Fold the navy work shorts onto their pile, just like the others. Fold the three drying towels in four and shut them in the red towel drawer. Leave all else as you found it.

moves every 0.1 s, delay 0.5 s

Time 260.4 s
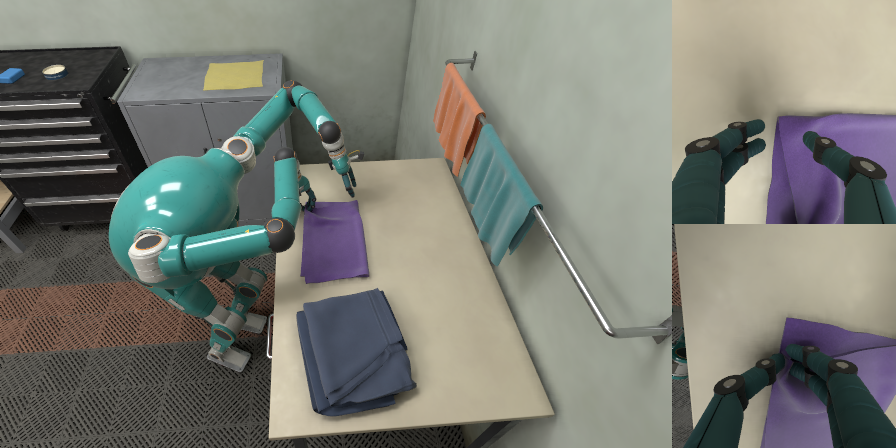C548 R475746490520598506595479525001t500492647i512509648m488512648e464696412 L516735501532594488504486401040t500529645i512471647m488472646e462681574

R500495505
R500495508i500481490
R500497511
R499498512
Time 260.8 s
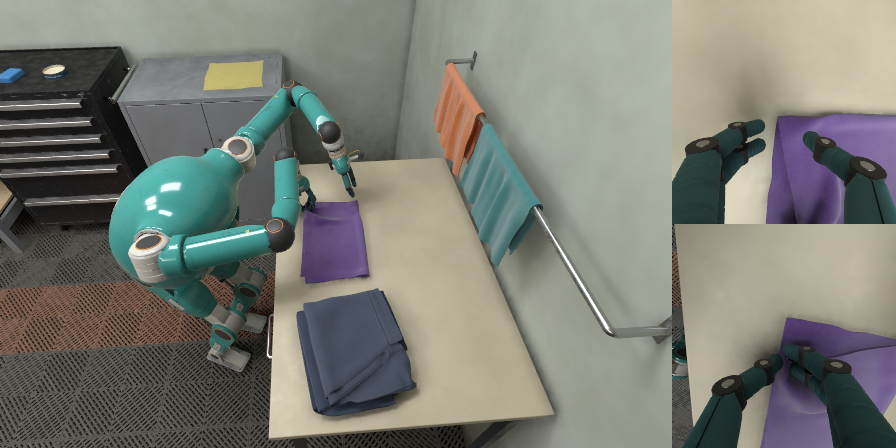C548 R475746490520598506595479525000t500493647i512506648m488511648e464695413 L516735501532594488504486401040t500529645i512471647m488472646e462681574

R500500511
R500501510
R500501508
R500501506
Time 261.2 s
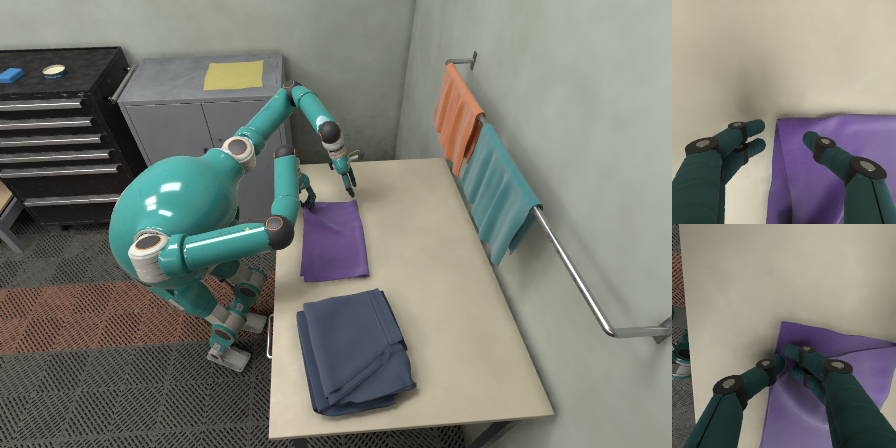C548 R475744493520598506595479525000t500495646i512506647m488510647e463694416 L516735501532594488504486401040t500529645i512471647m488472646e462681574

hold
hold
R500500500
hold
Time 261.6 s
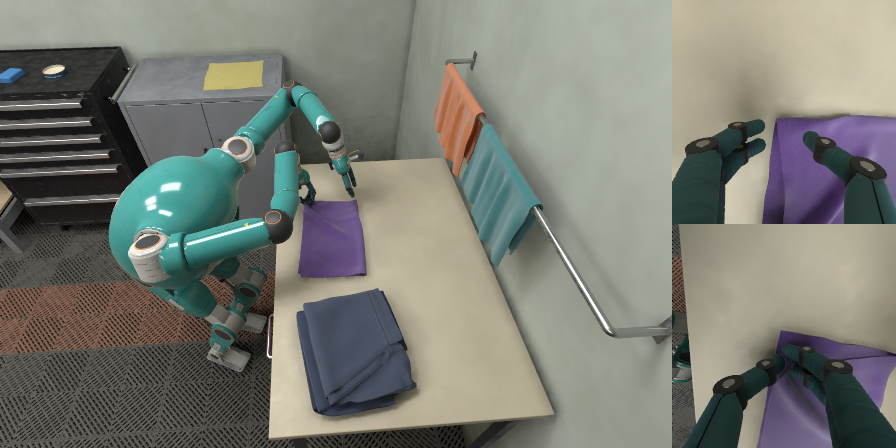C548 R475744497520598505595479525000t500495646i512506647m488510647e462694420 L516735501532594488504486401040t500529645i512471647m488472646e462681574

Rt500524486i500482491m500480491 Li500501500
Rt500513492i500491495m500489494 Lt500496499i500504499m500503499
Rt500492498i500509499m500506498 Lt500500501i500501500m500500501
Rt500478500i500521500m500517500 Lt500497500i500503500m500502500
Rt500477500i500524500m500519500 Lt500501500i500499500m500499500
Rt500481501i500517501
Rt500492500i500507500m500506500 Lt500501500i500499500
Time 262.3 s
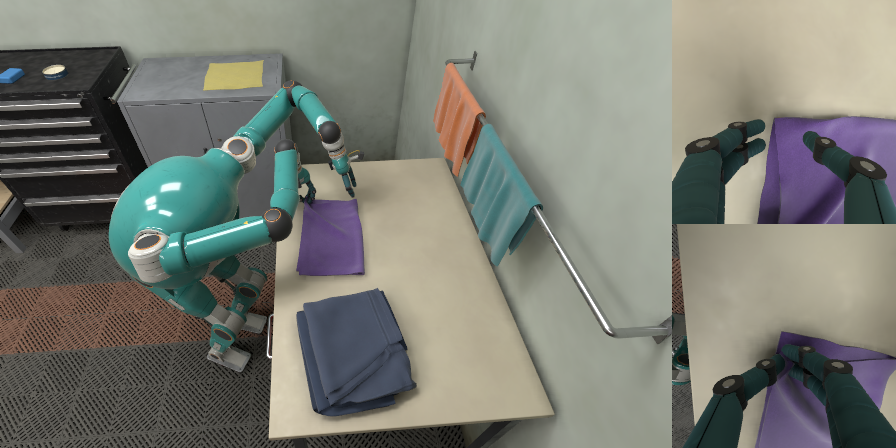C548 R475744498520598506595479525000t500494645i512506647m488511647e462694421 L516735501532594488504486401037t500528645i512473646m488473646e462681574

Rt500498500
hold
hold
hold
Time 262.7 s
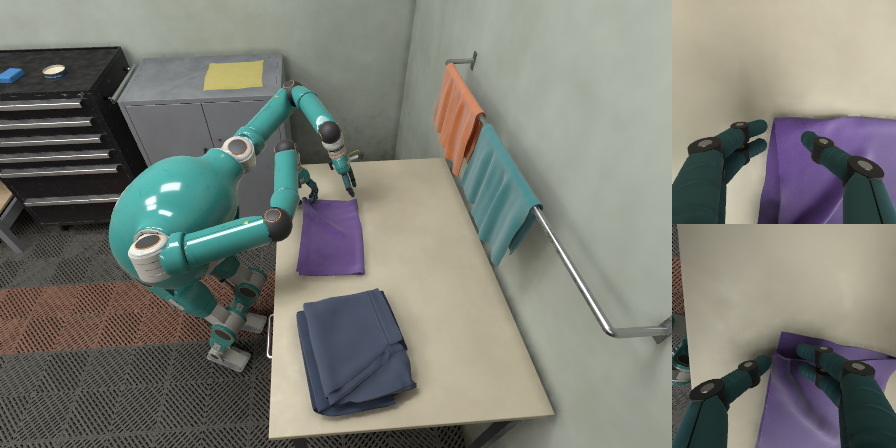C548 R475744498520598506595479525038t500472645i512527646m488527646e462694421 L516735501532594488504486401037t500528645i512473646m488473646e462681574

R500499500
R500497500
R500495500
R500494500
R501494501499496500500 L500500500500500501500
R502493501498492501500 L500500500500500502500
R502492502496488501500 L500500500500500503500
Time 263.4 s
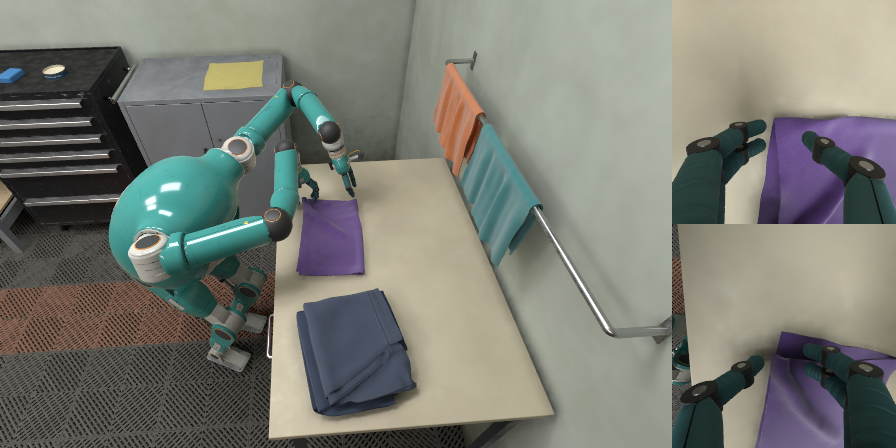C548 R475744498520598506595479525042t500470645i512529647m488529647e462694421 L516735501532594488504486401038t500528645i512473647m488473646e462681574

R502491503496484501500 L500500500500500503500
R503493503496483501500 L501499500499500504500
R503495503495483501500 L501499500499500504500
R503497503495483501500 L501500500500500504500
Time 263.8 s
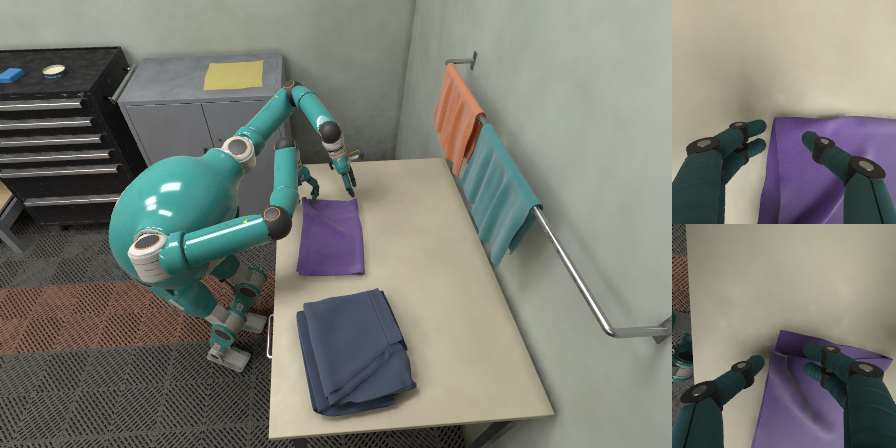C548 R475741498520598505593480531042t500470645i512529647m488529647e461693421 L516735501530595488504486401038t500528645i512473647m488473646e463681574

R503498503496483500500 L500501500500500504500
R503499502496483500500 L500501501500500504500
R503499502495483501500 L499501501500500504500
R503499502495483501500 L499501501499500504500
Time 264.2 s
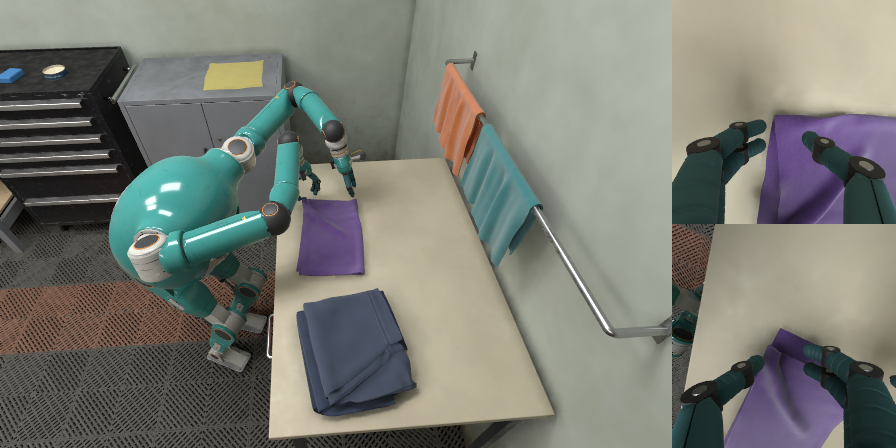C548 R477738499517599503583484553042t500470645i512529647m488529647e460690424 L516734501525596487505486401038t500528645i512473647m488473646e464682573

R503499502496483501500 L500501501499500504500
R503500502496483501500 L500502501500500504500
R503500502496483501500 L500502501500500504500
R503500502495483501500e496495507 L499502501500500504500e502501499
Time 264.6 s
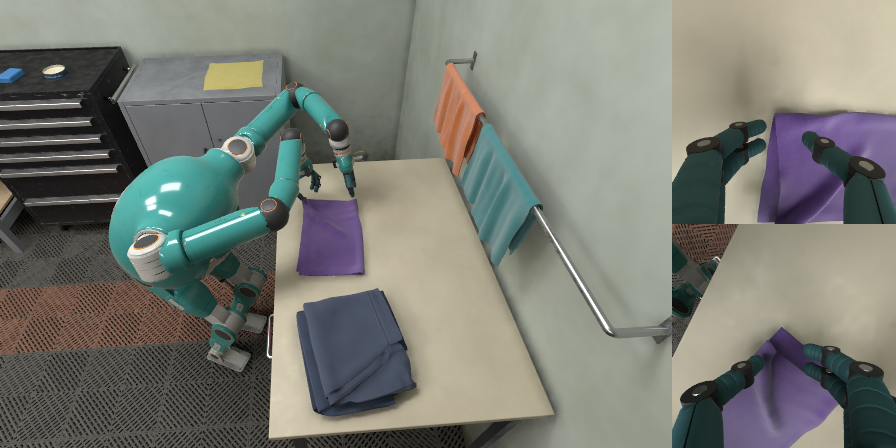C548 R478737500515599500567489573042t500470645i512529647m488529647e459690427 L516735501519597487506486401038t500528645i512473647m488473646e465682572

R503499502495483501500 L499502501500500504500
R504499502496483500500 L499502501500500504500
R504500501496483501500 L499503501499500504500
R504500501495483501500 L499503502499500504500
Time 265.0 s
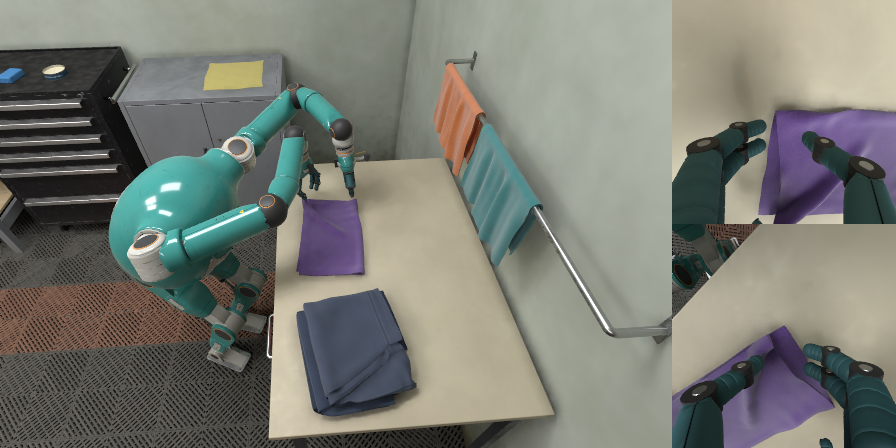C548 R479737501514599498546496589042t500470645i512529647m488529647e458689430 L516736502514598487506486401038t500528645i512473647m488473646e466683571

R503500501495483501500 L499503502500500504500
R502500501496484500500 L499503502500500503500
R503500501497486500500 L499503501500500503500
R503500501497489501500 L499502501
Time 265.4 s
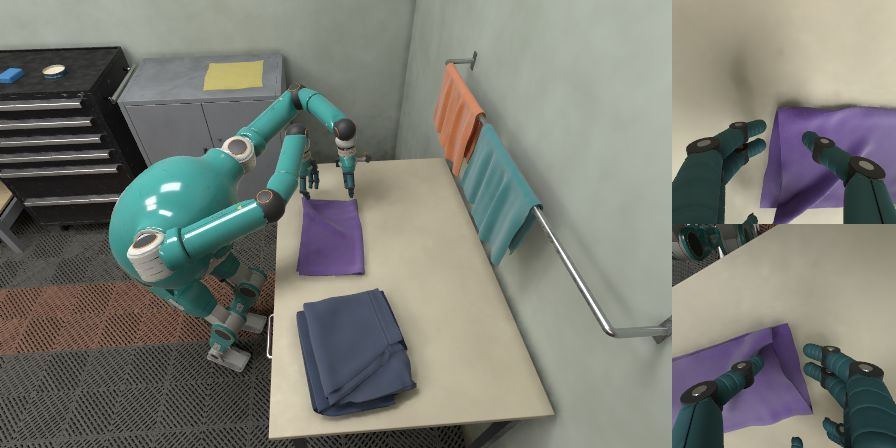C548 R481737502514599494523502597042t500470645i512529647m488529647e456688433 L515737502508599486507486401038t500528645i512473647m488473646e467683571

R502500501498492501500 L500502501500500502500
R500500501499496500500 L500501501
R500500500
hold
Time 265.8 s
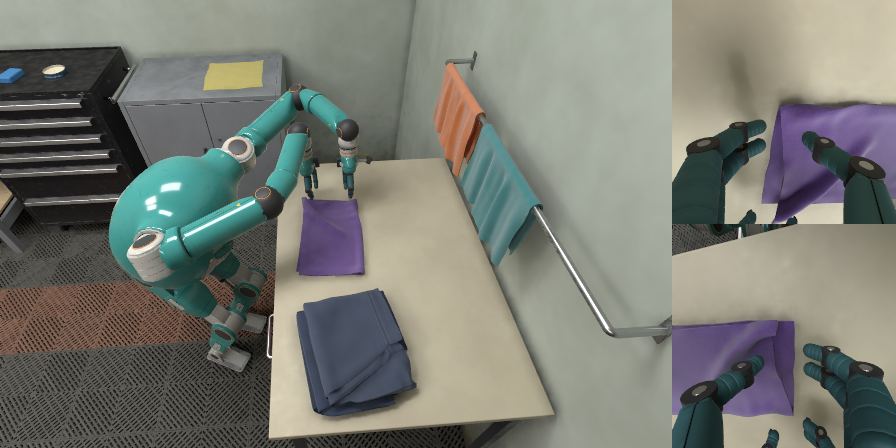C548 R482737502515599491497509600042t500470645i512529647m488529647e455688435 L515738503502599486508486401038t500528645i512473647m488473646e468683571

hold
hold
hold
hold
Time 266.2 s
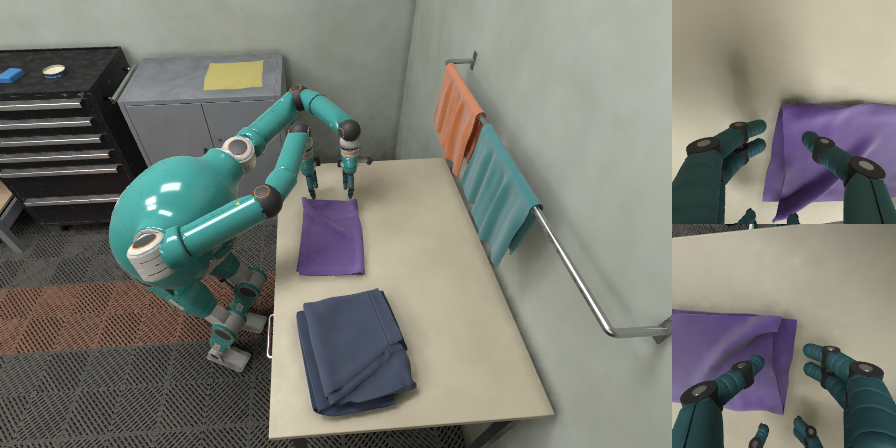C548 R482737502515598490492511599042t500470645i512529647m488529647e454688436 L515738503501599486508486401038t500528645i512473647m488473646e468684570

L499500499
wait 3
R498511500 L501511502
R496521500 L502521504
R497522500 L501522503
R499517500e502505498 L501516501
R500512500e501503499 L500512500e500502501
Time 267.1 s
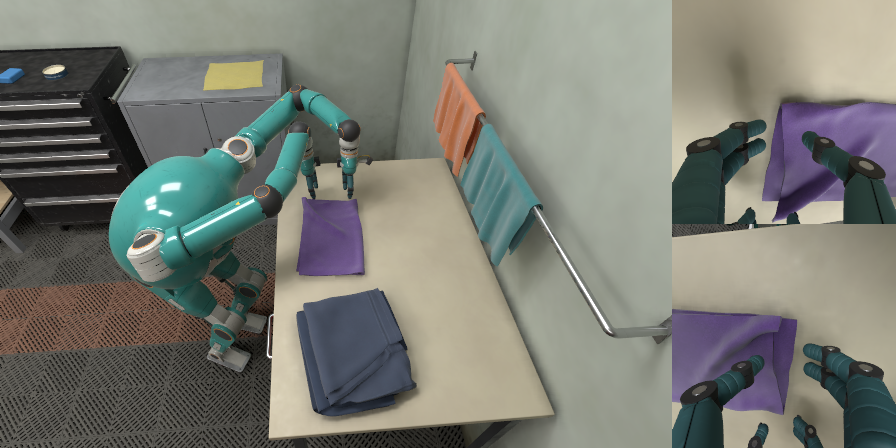C548 R482737502515598490492511599042t500470645i512529647m488529647e454688436 L514738503501599486508486401038t500528645i512473647m488473646e468684570

R500508500 L500508500
R500505500 L500505500
R500506500 L500506500
R500503500
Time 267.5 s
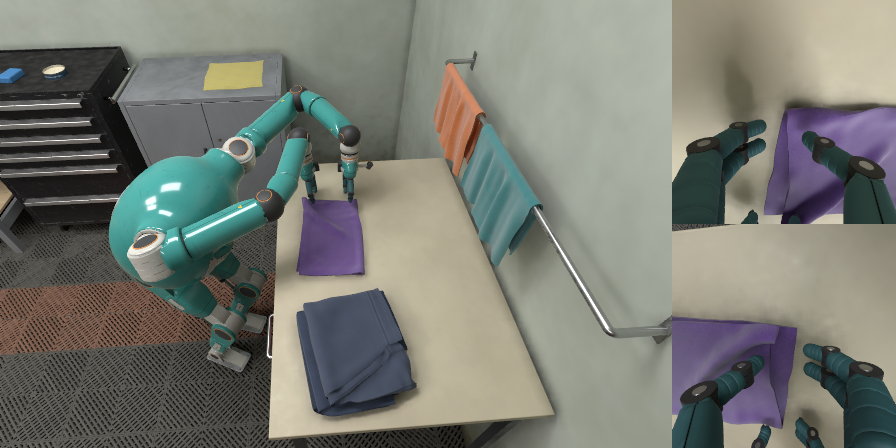C548 R481745502515598491492511599042t500470645i512529647m488529647e455692435 L515746504501599486508486401038t500528645i512473647m488473646e468686571

Ri500501501
Lm500500501
L500502500
Rt500504500i500498501m500496500 Lt500496501i500503501m500503501
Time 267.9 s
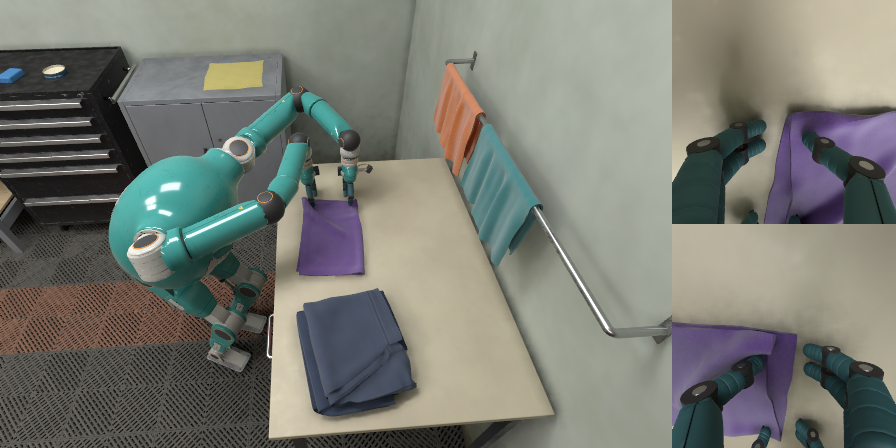C548 R481747502515598491492511599042t500470645i512528646m488529647e455693435 L515749504501599486508486401038t500528645i512473646m488473646e468686571

R500503498500500500500t500505500i500497501m500495500 L500502499t500496500i500504500m500504500
R500503497501500500500i500496501m500495500 L501502497500500500500t500495500i500505500m500505500
R501503496500500500500t500505500m500495500 L501502496t500494500i500505500m500505500
R501502496498500500500t500505500i500496500m500495500 L501502496499500500500i500505500m500504500
R501502496i500496500m500495500 L500502497497500500500t500495500i500505500m500504500
R501502496498500500500t500504500i500496500m500495500 L500502497497500500500t500494500i500505500m500504500
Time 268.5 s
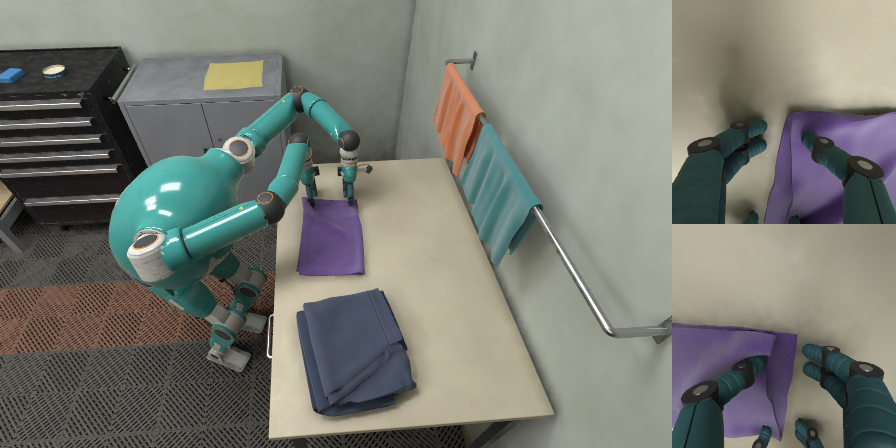C548 R481747502515599491492510599038t500472645i512527646m488526647e456693435 L515749504501599486508486401034t500526646i512475647m488475647e468686571

R501502496497500500500t500505500i500496501m500495500 L500502497497500500500t500495500i500504500m500504500
R501502496497500499500m500495500 L500501497496500500500t500494500i500504501m500504501
R500502496496500499500t500504500i500496501m500495500 L500501498495500500500t500495500i500504501m500504501
R501503496496500500500t500505500i500496500m500495500 L500502497495500499500t500494500i500505500m500504500
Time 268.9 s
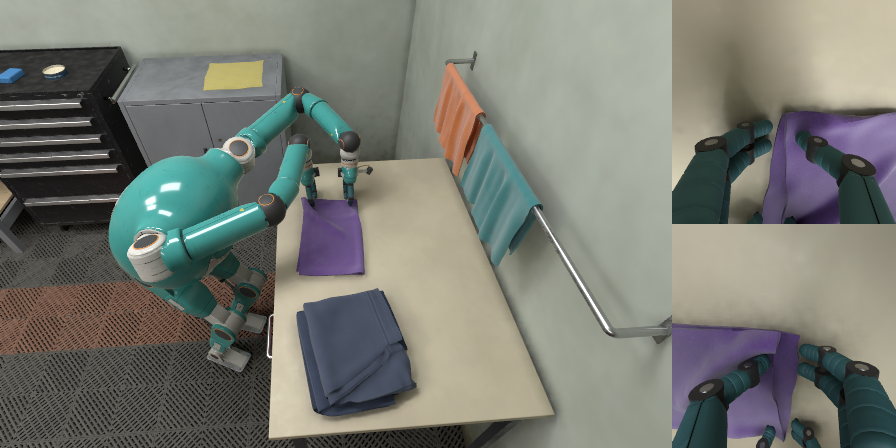C548 R481747501514599491492510599027t500478645i512523646m488520647e456693434 L515749503501599484508484402021t500519646i512482646m488481646e469686571

R501503496496500500500t500505500i500496500m500494500 L501502497494500499500t500494500i500506500m500506500
R501503496495500499500t500505500i500496501m500494500 L501502498494500500500t500494500i500506500m500505500
R501502497495499499500t500505500m500494500 Lt500493499i500506499m500505500
R501502498496499500500t500505500i500497501m500494499 Lt500492499i500507499m500506500
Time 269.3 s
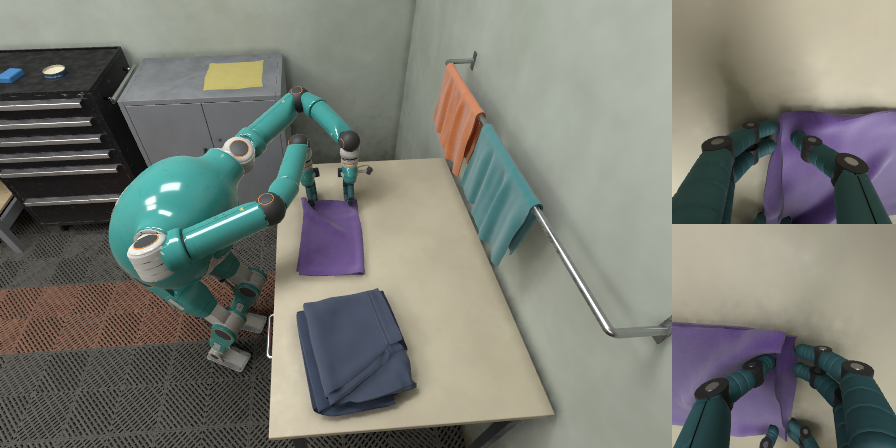C548 R481747500515598487492514599017t500483645i512519646m488515647e456693434 L515749501502598478508478403011t500514646i512486647m488485647e467686572

R501502498498500500500t500505500i500496501m500493500 Lt500497498i500507499m500506499
R500502499t500506500i500496501m500494500 Lt500498498i500507499m500507499
Rt500506499i500496500m500493499 Li500502499m500507499
Rt500502499i500495500 Lm500507499
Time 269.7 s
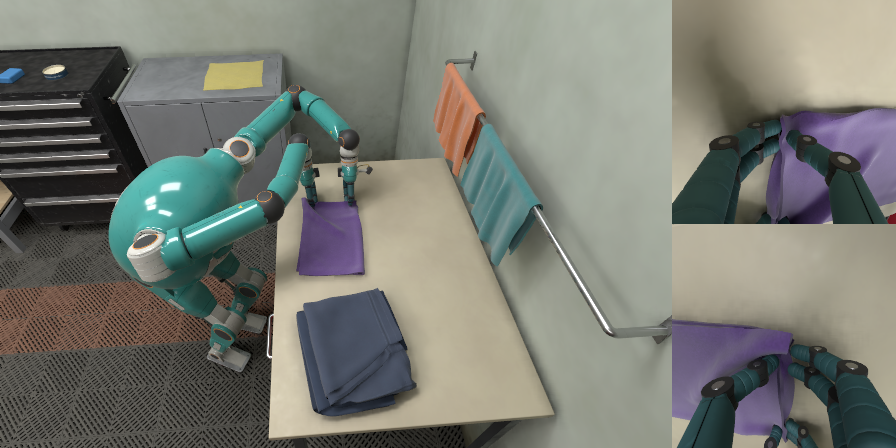C548 R482747498516597481492520598007t500488646i512514646m488509647e455692436 L515749501503596472508472404003t500510647i512490647m488490647e465685573

Ri500495500 Lt500494498i500506498m500504498
Ri500495500m500496499 Lt500485493i500513494m500510494
Ri500494500 Lt500477488i500519491m500516491
Ri500494500 Lt500475486i500520490m500518491
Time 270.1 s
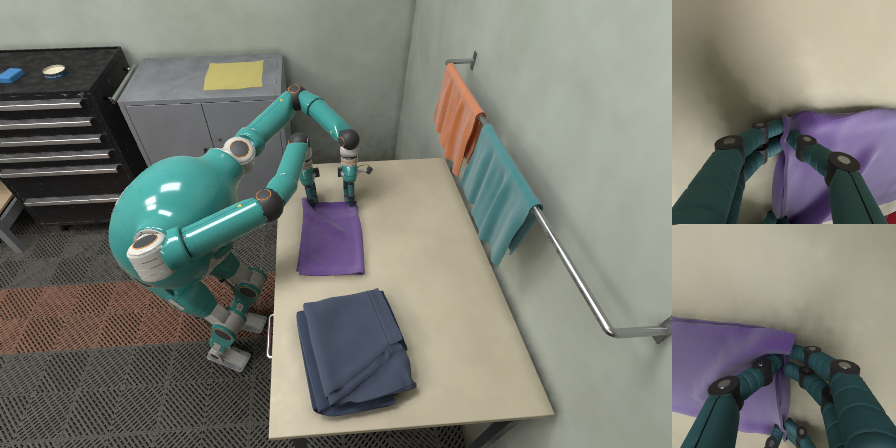C548 R482747498516597480492521597000t500490647i512509647m488505648e454692437 L515749501502596472508472404001t500511647i512493648m488494648e465685573

Rt500504499i500498499m500495498
Rt500513494i500492495m500488494 Li500517491
Rt500521489i500486492m500482491 L500501500
R500498498t500525486i500482490m500479489 L500498498501500500500m500516491
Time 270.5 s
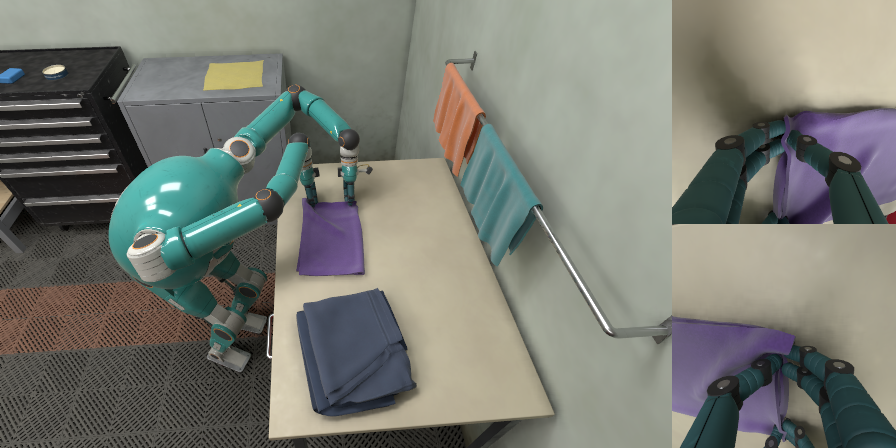C548 R482748498516597480492521597000t500489646i512506647m488504648e454692437 L515749500502596472508472404000t500510646i512496646m488496646e465685573

R500494496502500500500i500485492 L500493496502500500500
R500488493503500500500t500516491m500486492 L500488493503500500500
R501485491503500501500 L500485491504500501500
R501483491504500501500 L500484490505500501500
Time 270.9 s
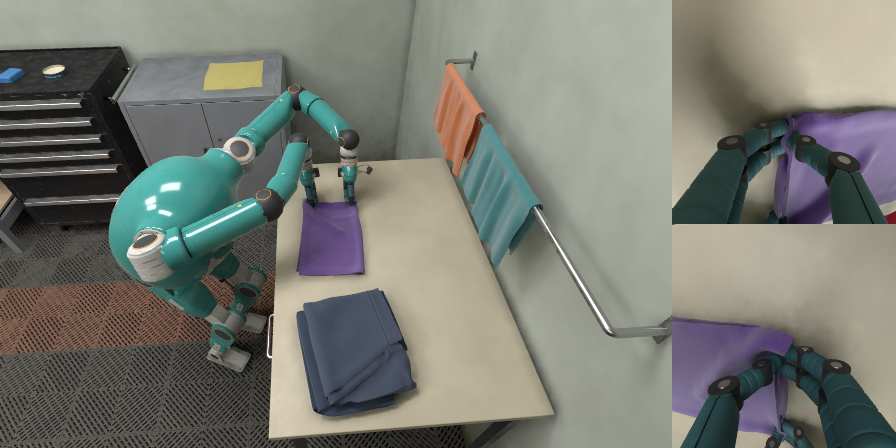C548 R482748498516597480492521597000t500497643i512500645m488498645e454692437 L515749500502596472508472404000t500509646i512497646m488497646e465685573

R501483492504500501500 L500483491504500500500
R501485492503500500500 L500484492504500500500
R500487494503500500500 L500486493504500501500
R500490495 L501489494
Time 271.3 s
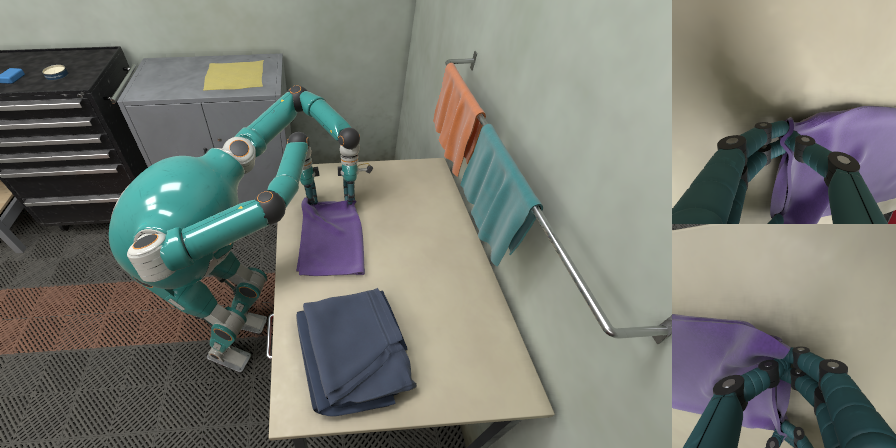C548 R482742495515598484492517598000t500499643i512499644m488496645e457690432 L515744497502597477508477403000t500508645i512497646m488497646e468685571

R500492496502500500500 L500493496502500500500
R500496498501500500500 L500496498
hold
Rt500516490
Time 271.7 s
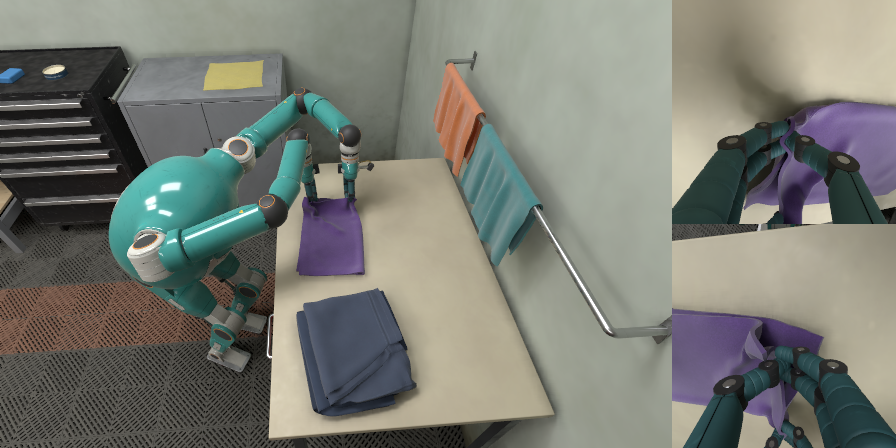C548 R482736492515598489492512599000t500499643i512499644m488496645e459688426 L515737494501598483508483402000t500508645i512497646m488497646e473686567

hold
Rt500505498i500497499m500498498
Rm500499498
Rt500503499i500498499m500500499
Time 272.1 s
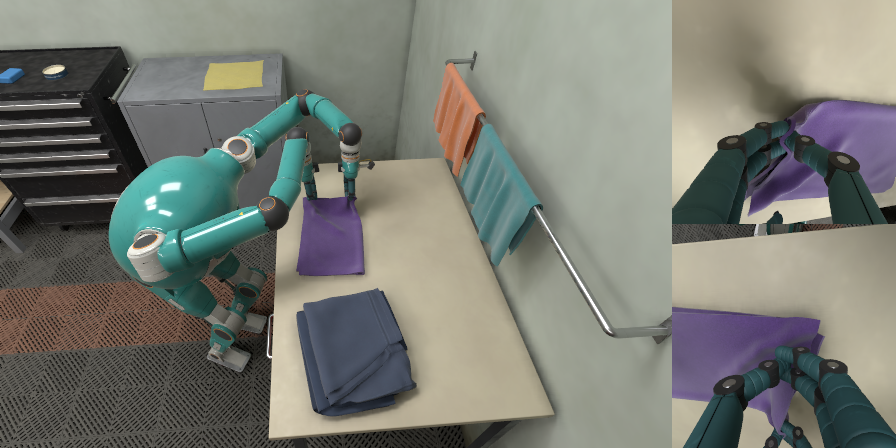C548 R482735491515598490492511599000t500499643i512499644m488496645e460687424 L515736493502599484508484402000t500508645i512497646m488497646e475686565

Rt500500499i500500499m500501499
Rt500497500i500502500m500503500
Rt500495501i500503501m500504501
R500500501
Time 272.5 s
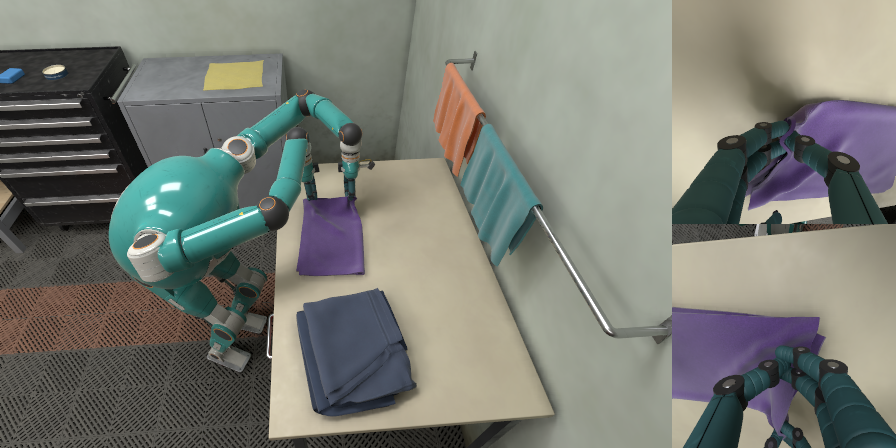C548 R482735491515598490492511599000t500498643i512500645m488499645e460687424 L515736493502599484508484402000t500508645i512497646m488497646e475686565

R501500504498500500500t500491502i500508502m500509502
R502500509496500500500t500480503i500517502m500520503 L500499500
R502501513494500500500t500473503i500521502m500526503 L500498500
R502502516492500499500t500479501i500522501m500522501 L500497499
R503504515491500499500 L500496499
R502505513492500499500t500496500i500508500 L500496499
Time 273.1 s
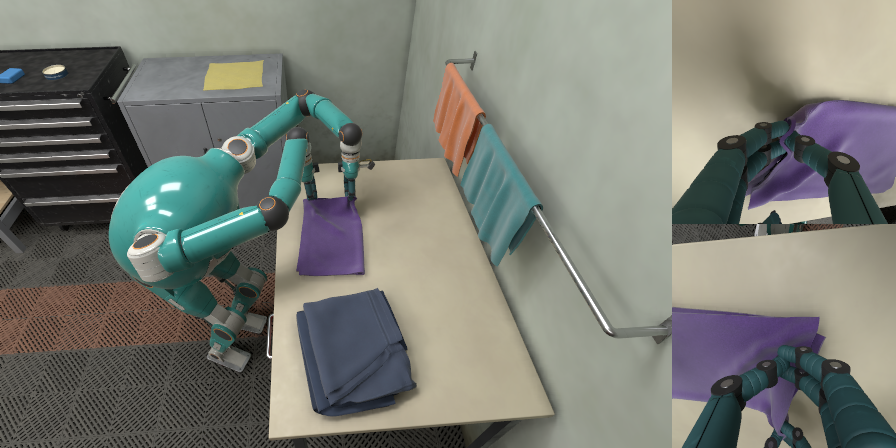C548 R482735492515598490492511599000t500497642i512502645m488501645e459687426 L515736493502599484508484402000t500508645i512497646m488497646e475686565

R501507510495500499500 L500497499
R500509508 L500497498
R500512506t500501500m500500499 L500496498
R500515505i500500499 L500496499
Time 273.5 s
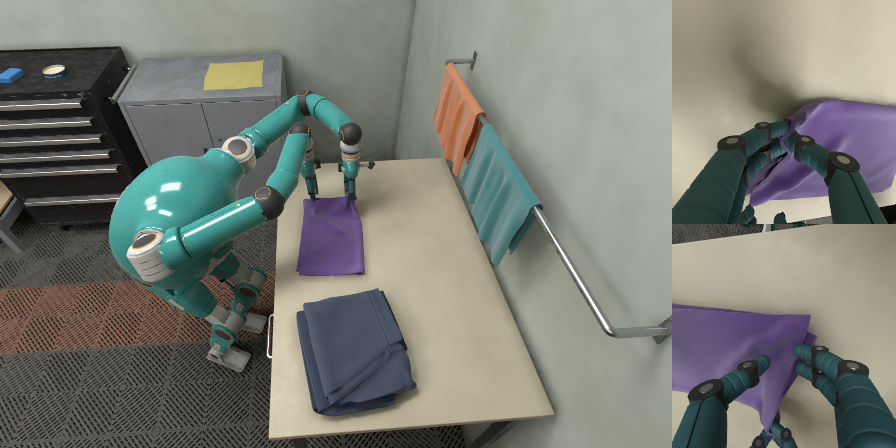C548 R483735497515597480492521597036t500472645i512524647m488525648e452686440 L515735493502599484508484402000t500508645i512497646m488497646e475685565

R500515503i500499499m500499499 L500497499
R499513500m500499500 L500498499
R500509499 L500498499
R501507498
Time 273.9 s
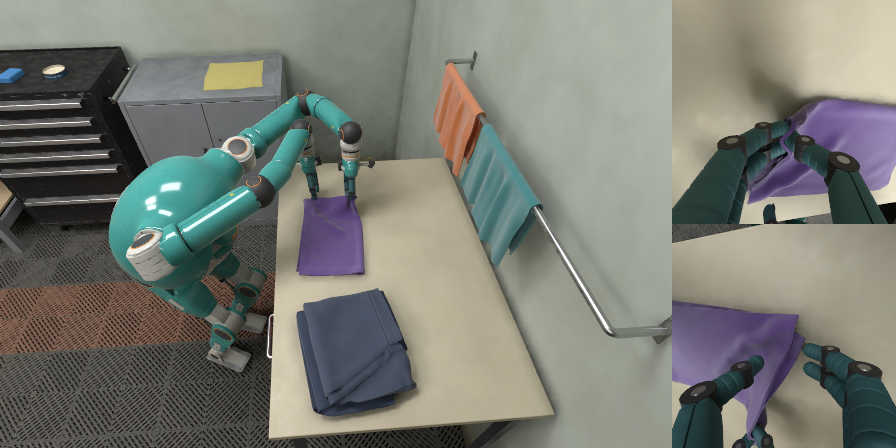C548 R483739501516595474492528596043t500469645i512529647m488529647e447689447 L516734493502599484508484402000t500508645i512497646m488497646e475685565

R500504499 L500499500
hold
hold
hold
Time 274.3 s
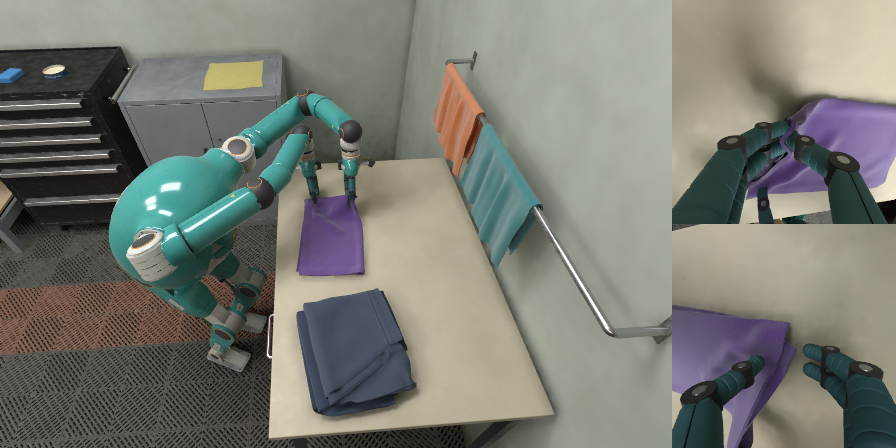C548 R483745502516595474492527596041t500470645i512528646m488528647e448692447 L516732492502599484508484402000t500508645i512497646m488497646e476685564

R504501497498501502500
R508501494497501503500
R508500491496501503500
R506500491496501502500
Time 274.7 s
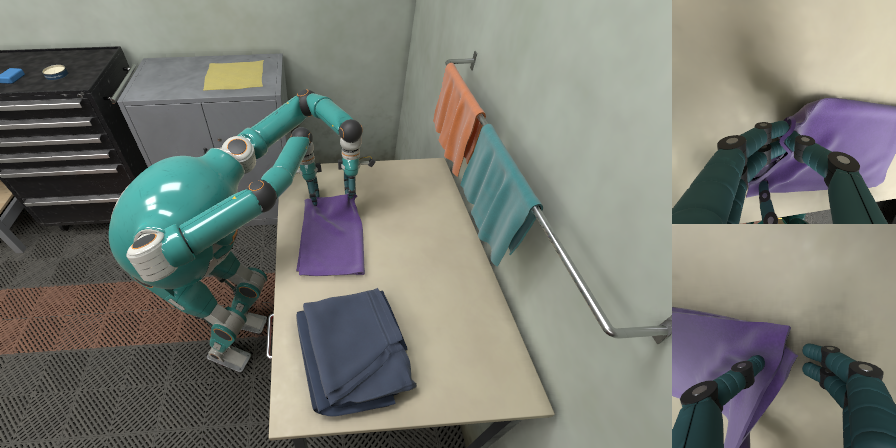C548 R483746501516595474492527596041t500470645i512528646m488528647e448692447 L516732492502599484508484402000t500508645i512497646m488497646e476685564

R504500494
hold
hold
hold
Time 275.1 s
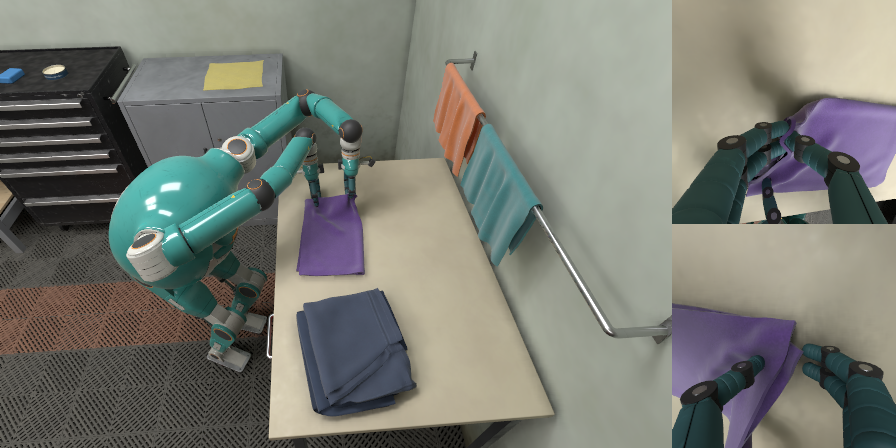C548 R486746499512595470492531595041t500470645i512528646m488528647e446693449 L516732492502599484508484402000t500508645i512497646m488497646e476685564

R500500497499500501500t500504500i500496500m500495500
R500500494498500502500
R501501494t500504500i500496500m500495500
R501501496499500500500t500504500i500496500m500495500
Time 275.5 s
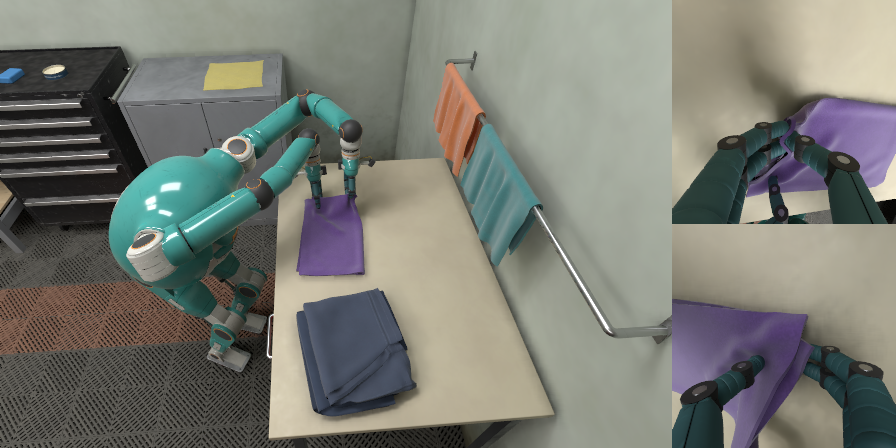C548 R487746497511594469493532594041t500470645i512528646m488528647e446693450 L516732492502599484508484402000t500508645i512497646m488497646e476685564

Rt500504500i500496500m500495500
Rt500504500i500496500m500495500
Rt500504500i500496500m500495500
Rt500504500i500496500m500495500
R500500501t500504500i500496500m500495500
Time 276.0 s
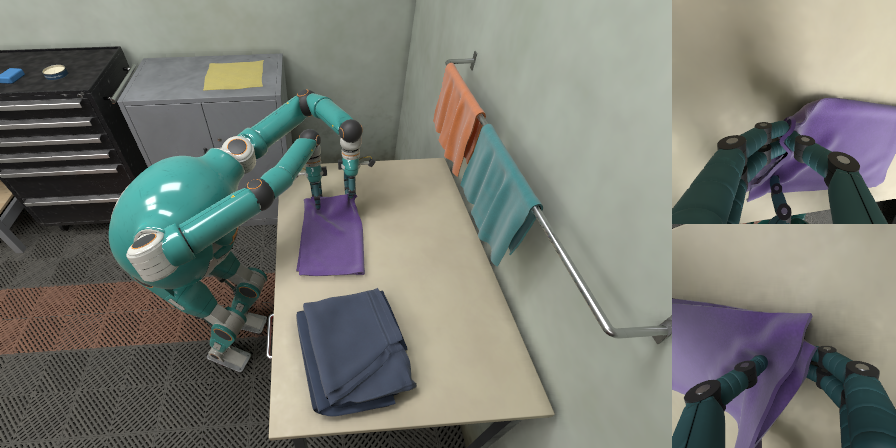C548 R487746495510594467492534594032t500474645i512524646m488523647e447693449 L516732492502599484508484402000t500508645i512497646m488497646e476685564

R500499502t500504500i500496500m500495500
R499499502t500504501i500496501m500495500
R499499502t500504501i500496501m500495500
Rt500504500i500495500m500495500
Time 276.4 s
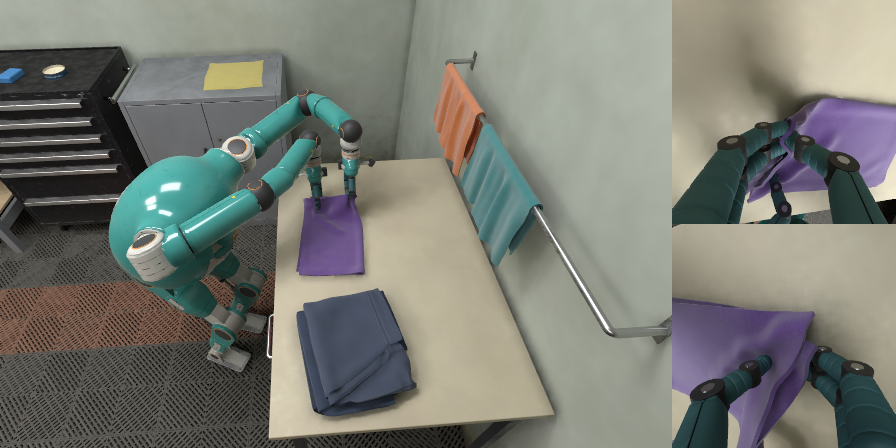C548 R487746495510594466492534594022t500479645i512519646m488517647e447693449 L516732492502599484508484402000t500508645i512497646m488497646e476685564

R500499501t500506500i500494500m500495500
Rt500506500i500494500m500494500
R500500501t500506500i500494500m500494500
Ri500493499m500493499
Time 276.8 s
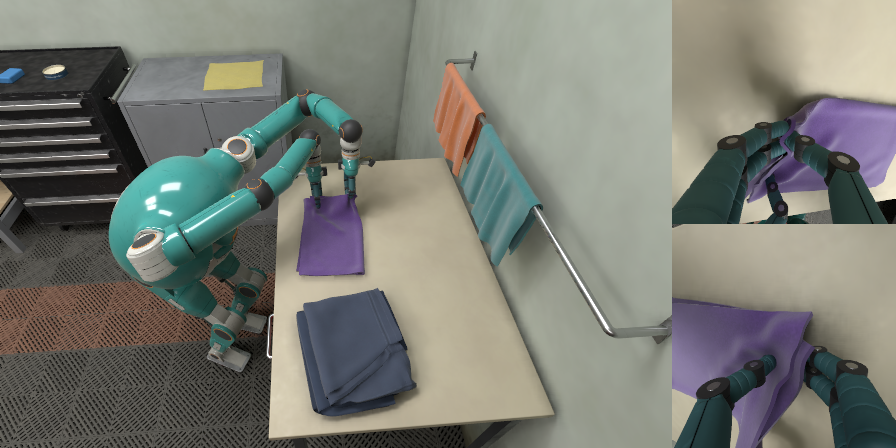C548 R486746496510594466492534594012t500484646i512515647m488511647e446693450 L516732492502599484508484402000t500508645i512497646m488497646e476685564

Rt500503499i500492499m500493499
Rt500503498i500492499m500496498
Rt500510496i500494497m500493497
Rt500520492i500488494m500487494
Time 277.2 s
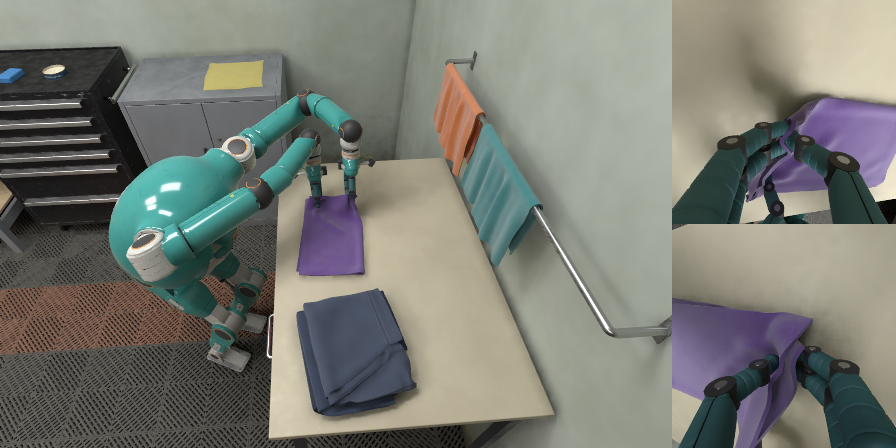C548 R487746496510594466492534594005t500487647i512510648m488507648e445693450 L516732492502599484508484402000t500508645i512497646m488497646e476685564

Rt500527486i500482490m500480490
Rt500529484i500479489m500478488
R500499499
R500493496502500500500e510491487 L500498497501500500500
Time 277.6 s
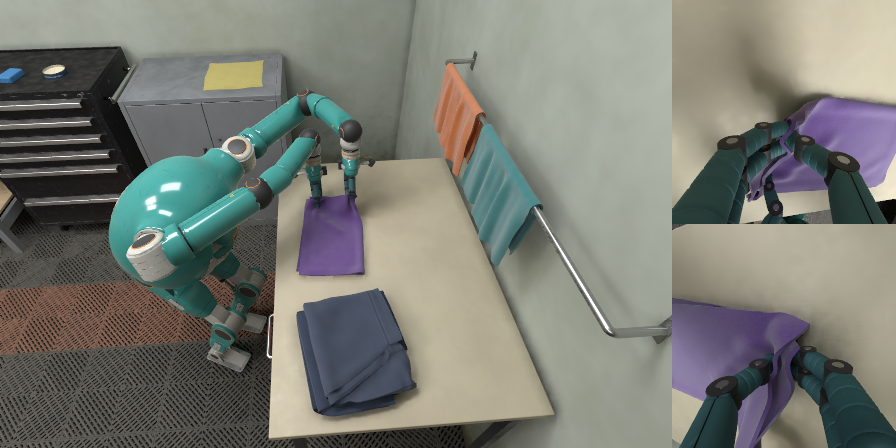C548 R487746496510594466492534594003t500486647i512507648m488506648e445693450 L516732492502599484508484402000t500508645i512497646m488497646e476685564

R500487492504501500500e518483475 L500495494503500500500e503498497
R499480486507501499500e523476464 L501493489504501499500
R497477481508501499500 L500492485506501499500
R498475478509501499500 L500491482507500499500
R498477477510501499500 L501491481507500499500
